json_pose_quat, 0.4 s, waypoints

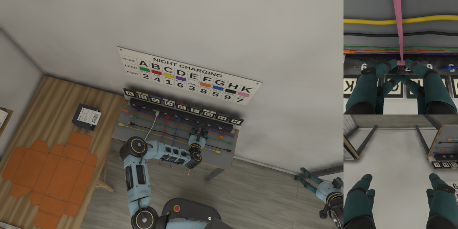R 391 -350 1229, 57 0 -82, 0 100 0, 112, tips 19 -66 131, 19 66 131, -19 66 131, -19 -66 131. L 555 120 902, 85 0 -53, 1 100 0, 10, tips 19 13 131, 19 -13 130, -19 -6 130, -19 5 130. Base. Camera 150 156 2227, 32 9 -94, 27 -96 0
{"right": {"position": [0.391, -0.350, 1.229], "rotation": [0.299, 0.001, 0.954, 0.001], "gripper": 0.112, "thumb": [0.019, -0.066, 0.131], "index": [0.019, 0.066, 0.131], "middle": [-0.019, 0.066, 0.131], "ring": [-0.019, -0.066, 0.131]}, "left": {"position": [0.555, 0.120, 0.902], "rotation": [0.482, 0.004, 0.876, -0.001], "gripper": 0.010, "thumb": [0.019, 0.013, 0.131], "index": [0.019, -0.013, 0.130], "middle": [-0.019, -0.006, 0.130], "ring": [-0.019, 0.005, 0.130]}, "base": [0.000, 0.000, 0.000]}

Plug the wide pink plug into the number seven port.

{"left": {"position": [0.559, 0.120, 0.903], "rotation": [0.482, 0.000, 0.876, 0.002], "gripper": 0.000, "thumb": [0.019, 0.003, 0.126], "index": [0.019, 0.005, 0.121], "middle": [-0.019, 0.009, 0.123], "ring": [-0.019, -0.009, 0.123]}, "base": [0.000, 0.000, -0.001]}
